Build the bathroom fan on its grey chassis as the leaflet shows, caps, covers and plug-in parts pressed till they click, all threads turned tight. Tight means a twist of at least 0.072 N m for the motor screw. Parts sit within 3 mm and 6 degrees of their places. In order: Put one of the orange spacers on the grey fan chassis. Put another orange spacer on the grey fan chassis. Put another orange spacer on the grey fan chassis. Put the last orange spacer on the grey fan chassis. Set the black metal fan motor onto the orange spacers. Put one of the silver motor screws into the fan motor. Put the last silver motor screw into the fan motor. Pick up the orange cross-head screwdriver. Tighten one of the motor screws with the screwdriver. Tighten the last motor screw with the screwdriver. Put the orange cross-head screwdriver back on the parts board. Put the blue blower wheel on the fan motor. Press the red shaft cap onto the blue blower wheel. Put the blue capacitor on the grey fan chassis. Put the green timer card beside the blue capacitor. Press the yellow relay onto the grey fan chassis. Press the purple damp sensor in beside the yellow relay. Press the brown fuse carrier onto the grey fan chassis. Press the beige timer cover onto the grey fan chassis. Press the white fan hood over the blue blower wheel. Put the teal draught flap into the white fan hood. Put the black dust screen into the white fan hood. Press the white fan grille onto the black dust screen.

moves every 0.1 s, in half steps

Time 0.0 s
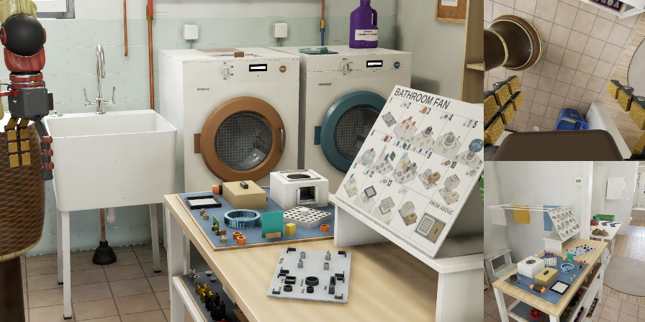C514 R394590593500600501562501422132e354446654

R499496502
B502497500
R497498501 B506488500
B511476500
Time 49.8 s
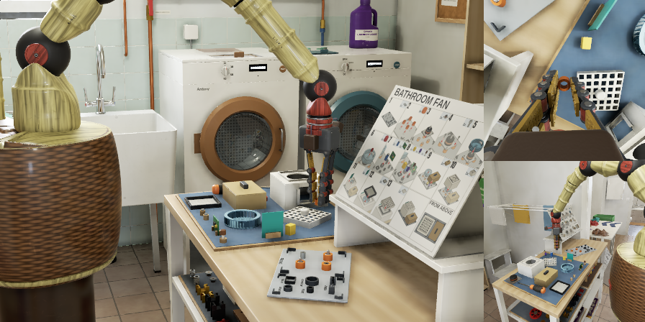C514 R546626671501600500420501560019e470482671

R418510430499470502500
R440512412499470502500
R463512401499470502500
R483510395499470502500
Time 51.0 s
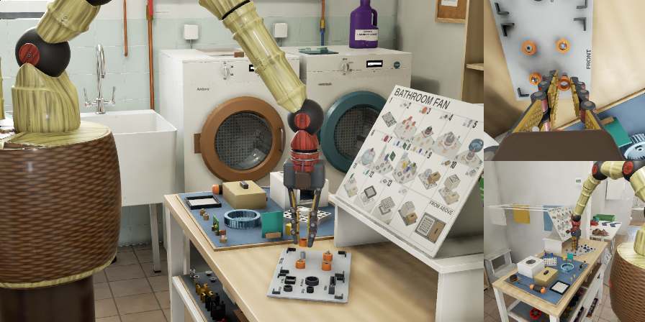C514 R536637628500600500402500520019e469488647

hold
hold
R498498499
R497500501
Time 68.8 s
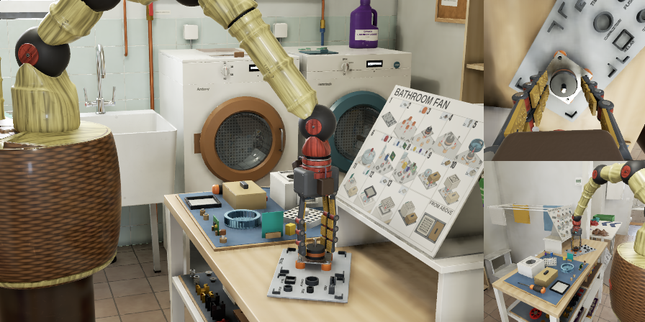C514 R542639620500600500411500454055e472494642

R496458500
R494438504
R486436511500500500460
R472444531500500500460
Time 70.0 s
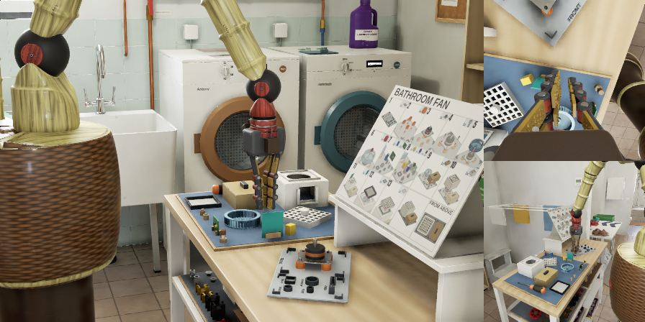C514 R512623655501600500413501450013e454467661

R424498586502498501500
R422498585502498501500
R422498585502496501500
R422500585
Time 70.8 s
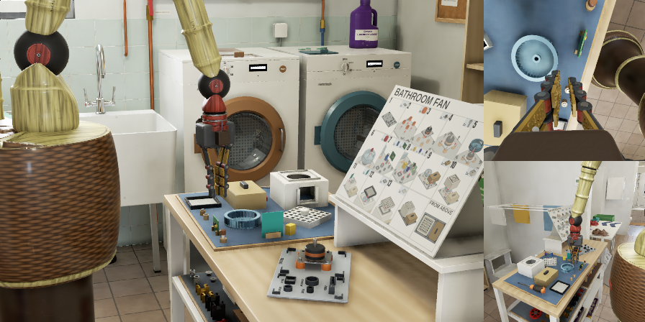C514 R482627689501600499415500447013e443461681

R456548546
R472550527
R490542513502500501500
R496524503
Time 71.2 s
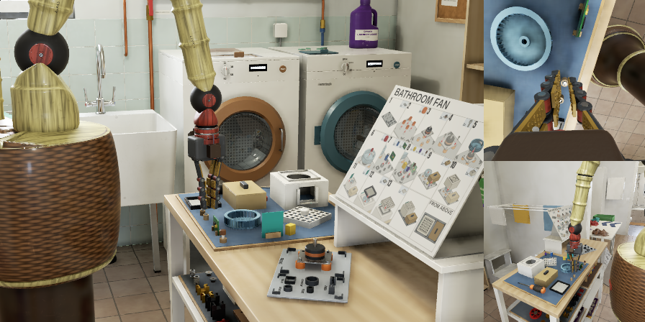C514 R478637694500600500416500446013e447467687

hold
hold
hold
R494506504
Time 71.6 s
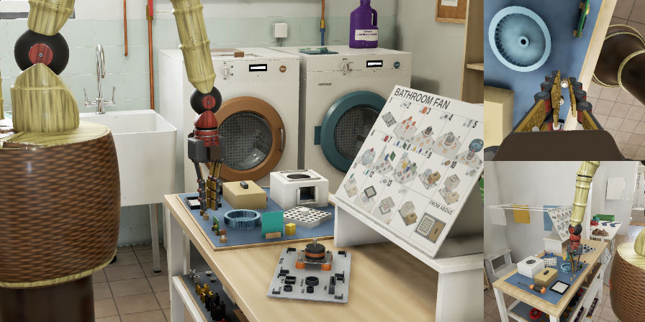C514 R478638694500600500416500446013e448468687

R493516506500500500494
R493522506
R496518503
R496510498
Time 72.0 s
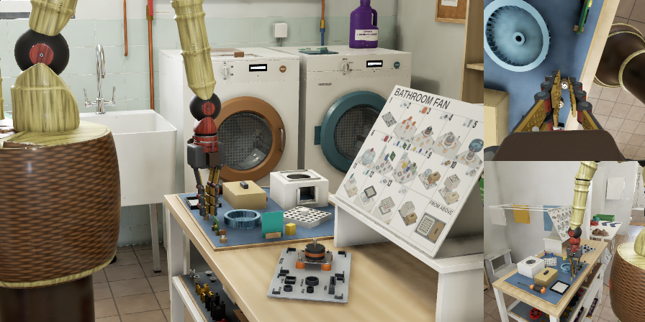C514 R477642695500600500416500446012e450472689

hold
hold
hold
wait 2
R497486501
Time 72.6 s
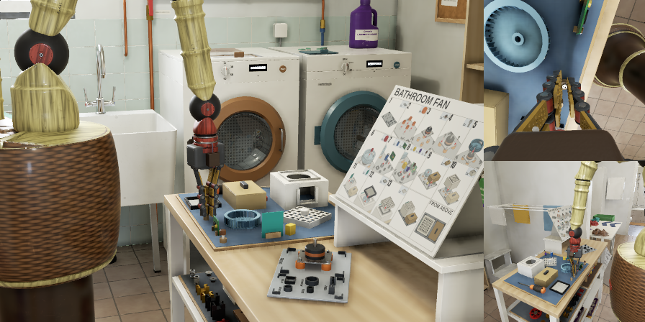C514 R477642695500600500416500446008e450472688

R498472499
R503456495
R510446485
R527442466
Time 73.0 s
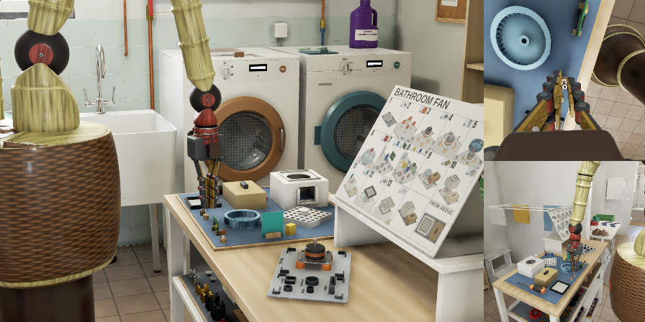C514 R478635694500600500416500446008e446466686

R543444447500502500500
R558456428499504502500
R570468418500506500500
R575480412500506500500
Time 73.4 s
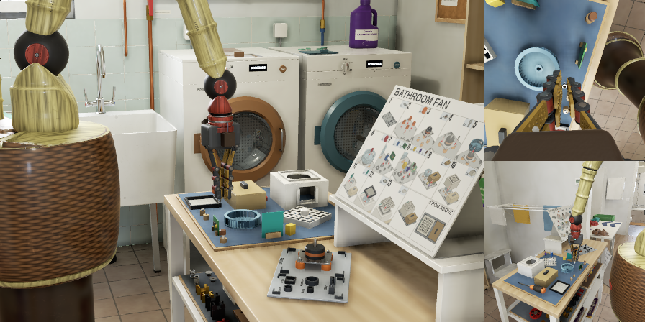C514 R489626680500600501414501449008e445461676

R574486409498506499500
R574488409497506501500
R573488411498506499500
R573488411498506499500
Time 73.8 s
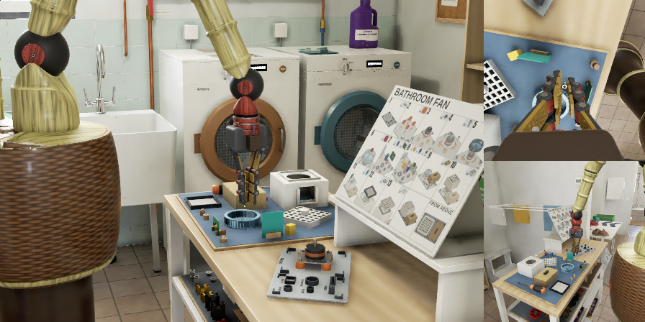C514 R505623661500600501412500452008e451464665

R573488411496504498500
R573488411496504498500
R572488413498506499500
R573488411498506499500
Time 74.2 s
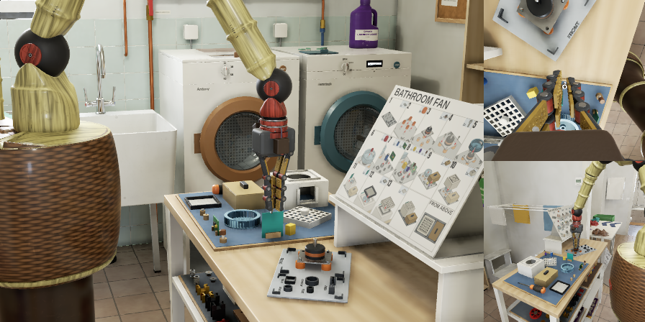C514 R521622643500600501410500456008e457470655

R573488411498506499500
R572490413499506497500
R572494414499506497500
R565506418
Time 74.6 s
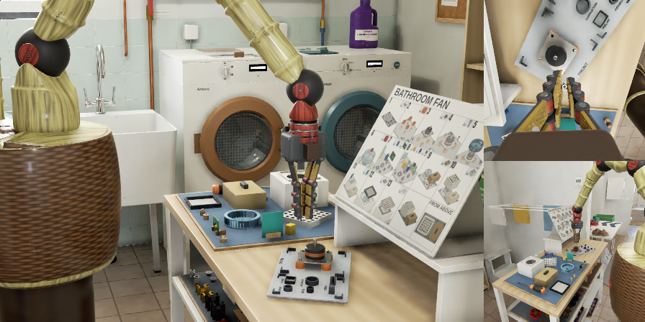C514 R537620624500600501409500460008e464478646

R558520428498504499500
R544540444
R532554460
R517556479
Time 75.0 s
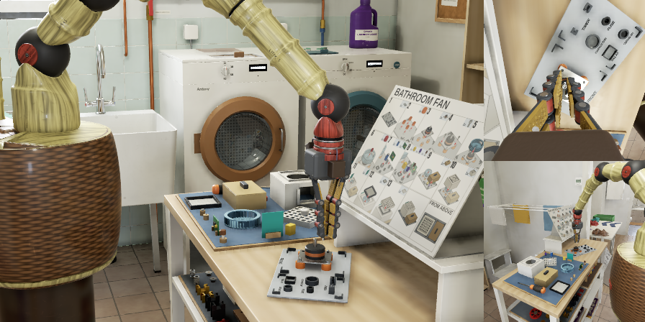C514 R547628611499600501408499461008e471492638

R505544494497500496500
R497522501
hold
hold
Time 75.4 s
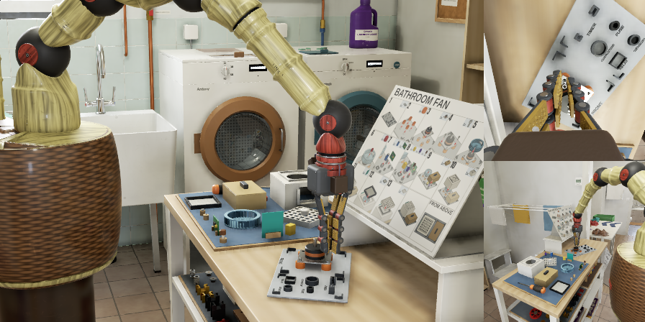C514 R548635610500600500408500461008e473496638

hold
R497498501
R497502501
R497506501
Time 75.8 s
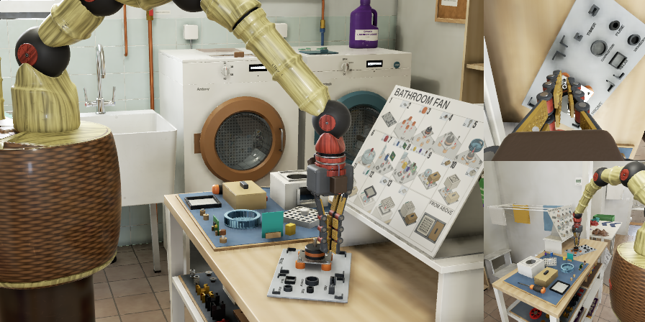C514 R548635610500600500408500461008e473497638

R495508502
R495506502
R496506500
R497506501
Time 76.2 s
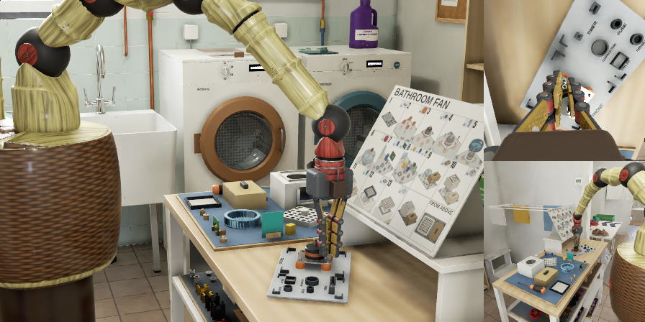C514 R548637610500600500408500461008e473498638

R497506501
R497504501
R497504501
R496504500
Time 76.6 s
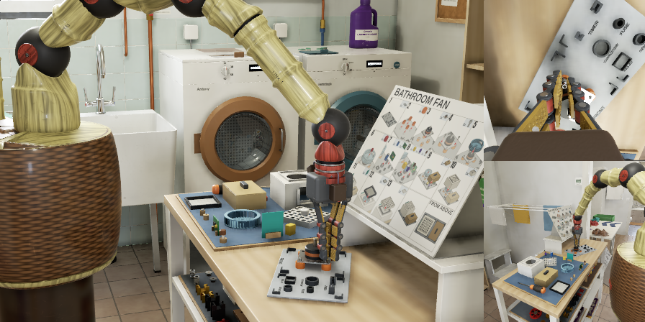C514 R548639610500600500408500461008e474499637

R497506501
R496506500
hold
R497496501
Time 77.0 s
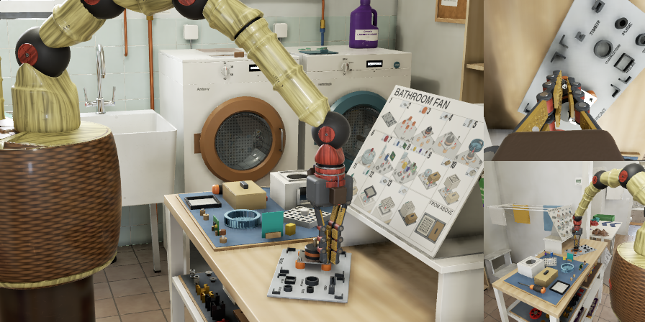C514 R548641610500600500408500461008e474501637

hold
hold
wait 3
R496496500500500500505
R496494500
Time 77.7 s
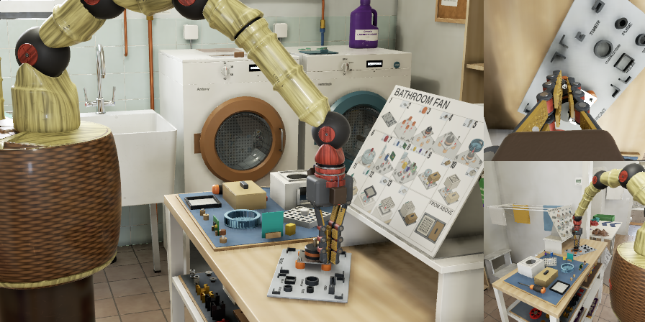C514 R548641610500600500408500461008e474501637

hold
hold
hold
hold
hold
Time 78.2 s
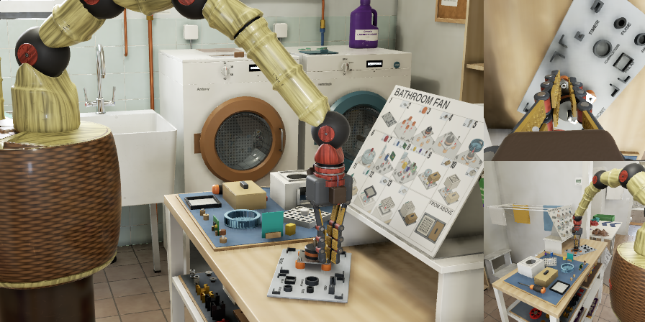C514 R548641610500600500408500461013e474500637

hold
hold
R497478501
R494458504
R488438507
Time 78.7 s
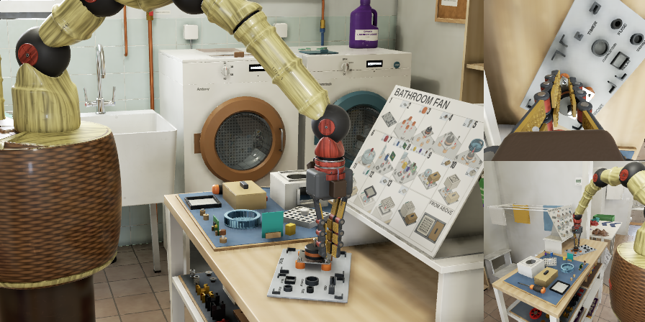C514 R548636611500600500408500461013e473498638

R474432517
R460434528500496500500
R448446540502494501500
R434464551502492501500
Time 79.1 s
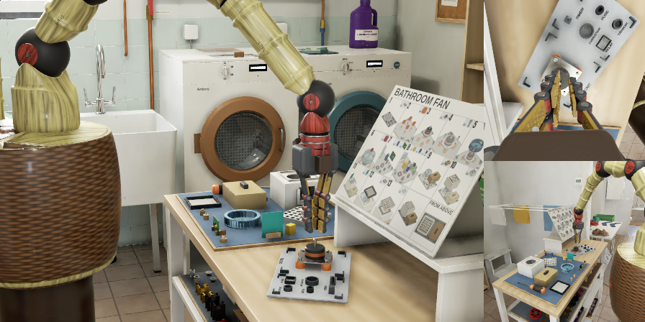C514 R539624617501600500409501459013e467484641

R426476558499490502500
R417492567499488502500
R417500573502488501500
R418504576502490501500
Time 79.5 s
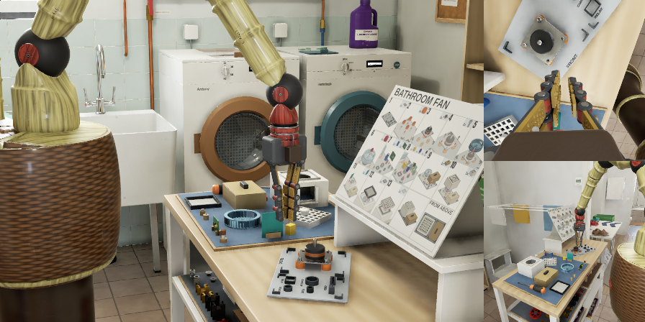C514 R523623631501600500413501451013e459473649

R419504577501490503500
R421506578501488503500
R424508581502488501500
R428506583502488501500
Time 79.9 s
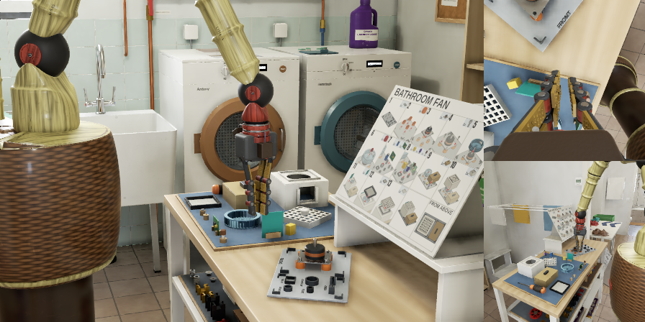C514 R507625648501600500417500444013e453467657

R428506586502490501500
R430506586502490501500
R431506589502488501500
R435506591502488501500
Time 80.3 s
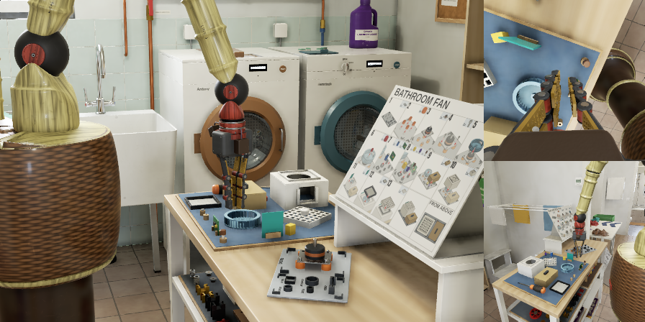C514 R493627667501600500422500438013e448464667

R438506593500488500500
R440506593502490501500
R444506595502488501500
R446508596502488501500
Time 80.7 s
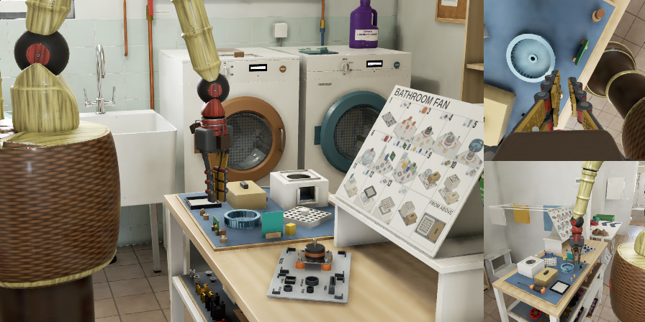C514 R482629686501600499427500431013e444462679

R448512597502488501500
R452520592502490501500
R461526583502492501500
R473530558502494501500
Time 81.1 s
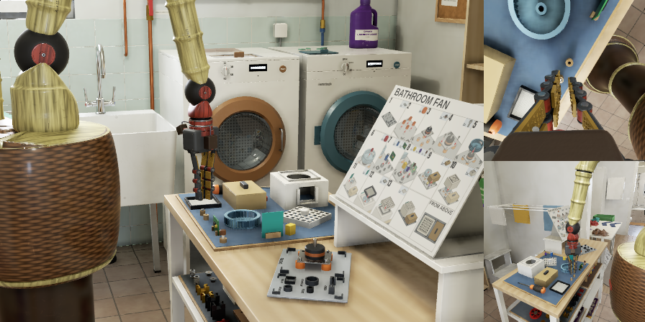C514 R473634705500600499432499427013e442465693

R487528532
R495518511
hold
hold
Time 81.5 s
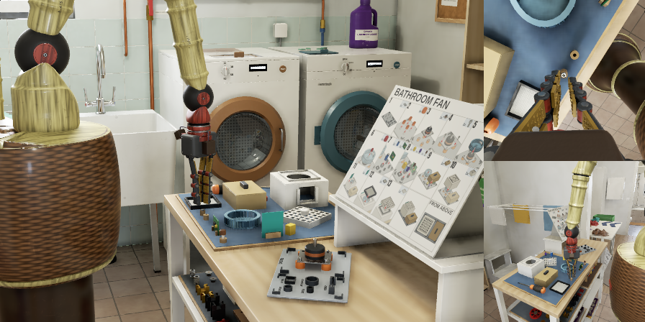C514 R472637707500600499432500426013e444468697

hold
hold
hold
R501498498
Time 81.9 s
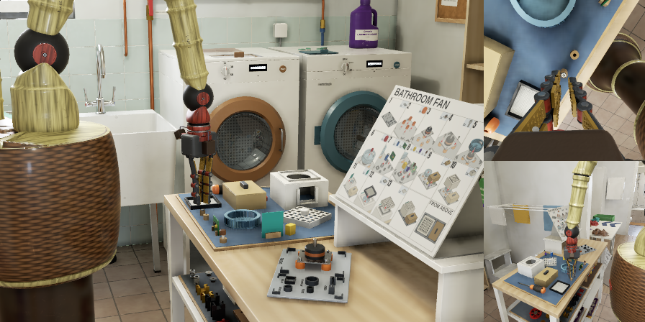C514 R472637707500600500432500426013e444468697

R503498499
R501498498
hold
hold
R498508499
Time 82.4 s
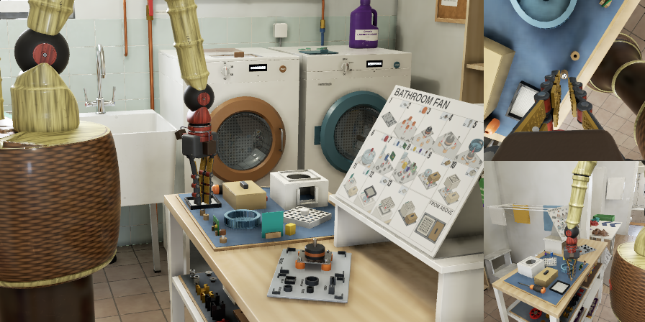C514 R472637707500600500432500426013e444468696

R498518499500500500494
R498524499
R501520498
R499510497
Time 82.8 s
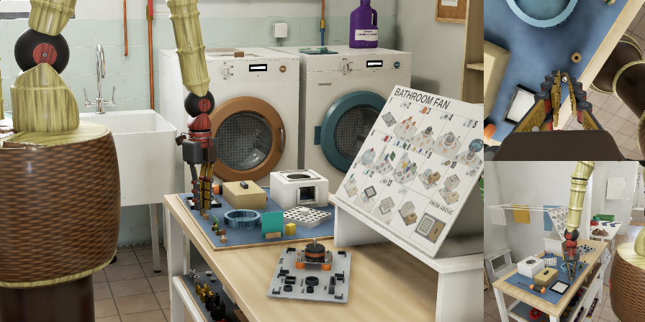C514 R472642707500600499432499426012e447472698

hold
hold
hold
R498500499502500501497
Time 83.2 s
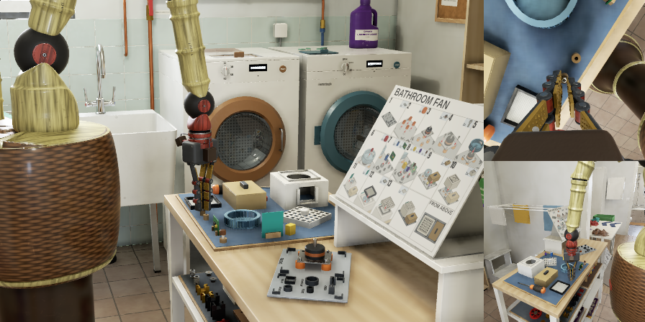C514 R472642707500600499432500426008e447472698

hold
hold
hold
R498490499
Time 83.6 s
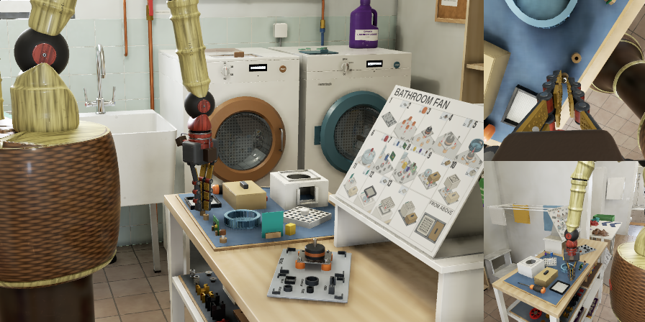C514 R472642707500600500433500426008e447472697

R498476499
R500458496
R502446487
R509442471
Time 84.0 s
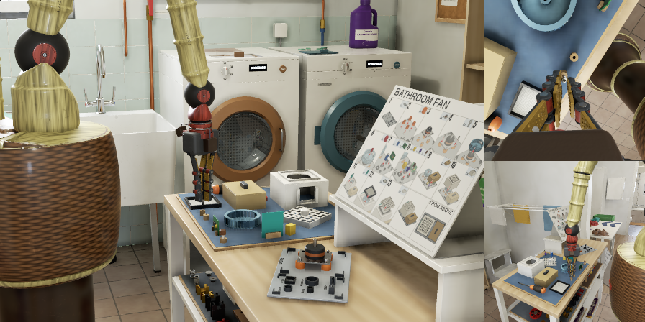C514 R473634706500600500432500426009e443466695

R516448452500498500504
R526460431
R536474415498498499500
R545486404498498499500
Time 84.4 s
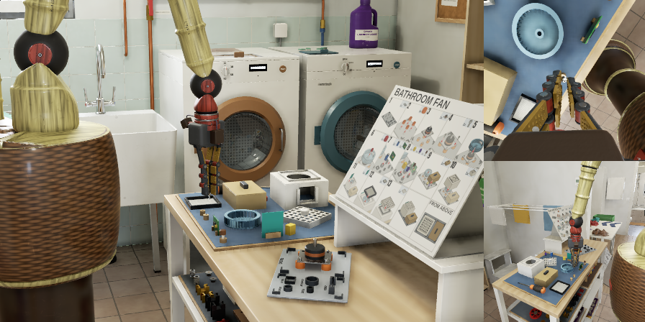C514 R479626691500600501434501425008e441460684

R552496400
R557504399497496501500
R560506402
R562506406496496498500
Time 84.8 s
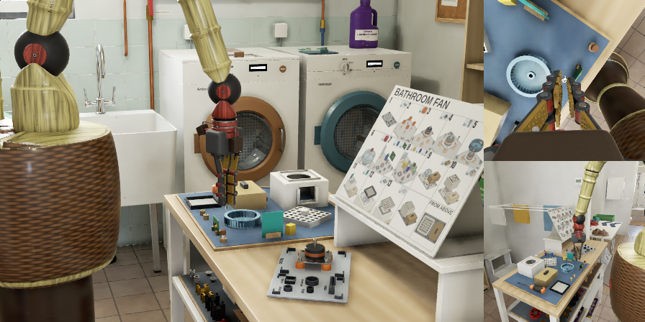C514 R491628670499600501435501424008e447463672

R566506407
R569506411
R573506415498498499500
R579506418498496499500
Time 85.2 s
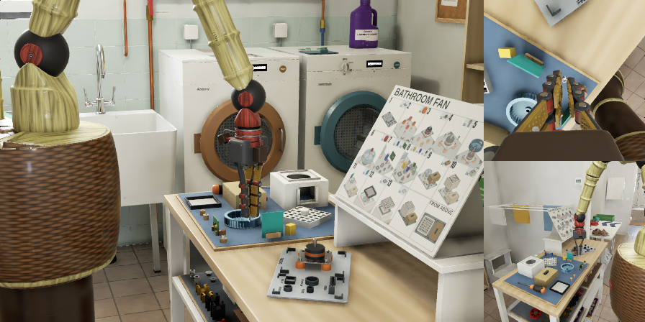C514 R506629652499600501436500423008e454468661

R581508421
R584506425496496498500
R584506429
R581508437499496497500
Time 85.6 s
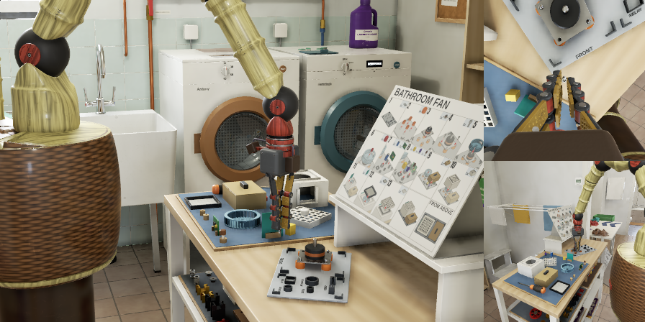C514 R524631636499600500438500421008e462477652

R574510447
R553512463
R529514481
R510508494
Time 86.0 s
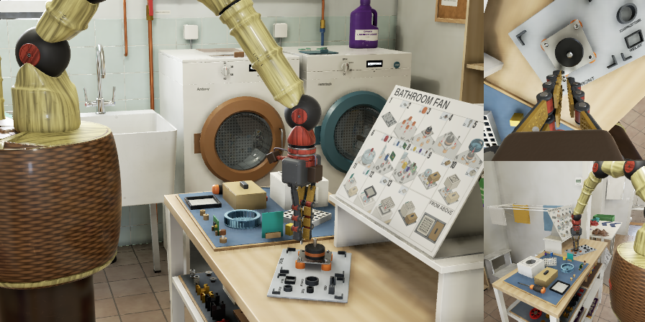C514 R534635629500600501439500421008e468485647

hold
hold
hold
hold
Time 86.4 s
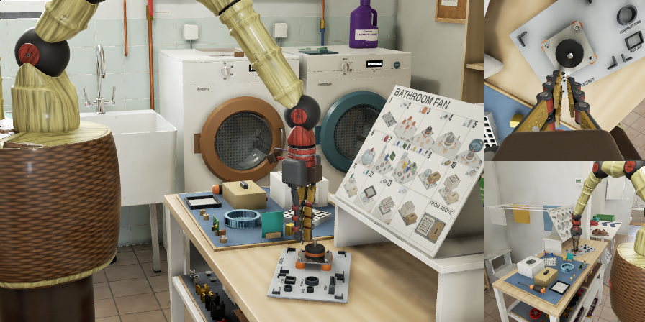C514 R534635629500600500439500421008e468486647

R498498499
R497500501498500499500
R497502501
R497506501497500496500
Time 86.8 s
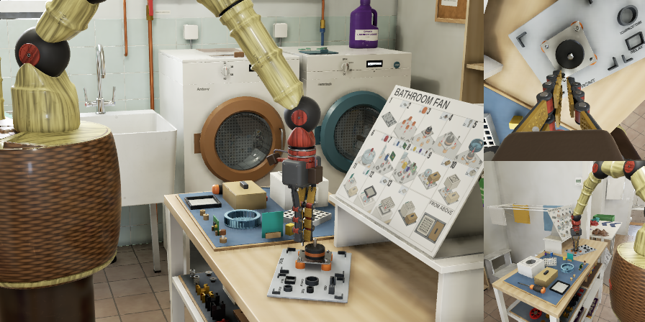C514 R535636629501600499439500421008e468486648

R497508501497500496500
R497508501497500496500
R497506501497500496500
R497506501
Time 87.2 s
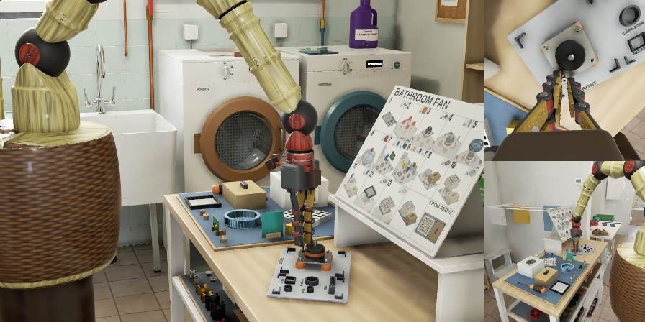C514 R535638629503600498439500421008e468487648

R497504501
R497504501
R497504501
R497506501
